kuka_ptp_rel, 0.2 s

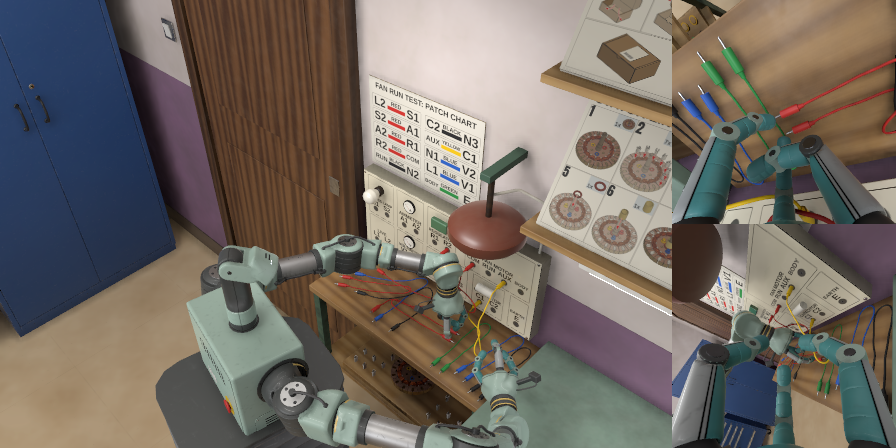R joints 102 57 -143 94 -105 -56 39, 579 -235 209, 55 84 0, 0 0 -100, 39, tips 0 -28 146, 24 14 146, -24 14 147. L joints 81 2 -89 48 -124 96 123, 626 -3 52, 3 -8 -100, -28 96 -9, 29, tips 0 -28 102, 17 -10 146, -17 -10 146. Torso joints 351. Base. Camera -249 -1027 1551, 36 69 -63, 86 -51 -7

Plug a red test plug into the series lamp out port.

R: GRIP(39.6)
L: PTP_REL {A1 -0.89, A2 1.04, A3 -0.11, A4 1.39, A5 -0.43, A6 -0.93, A7 0.56}
L: GRIP(29.2)
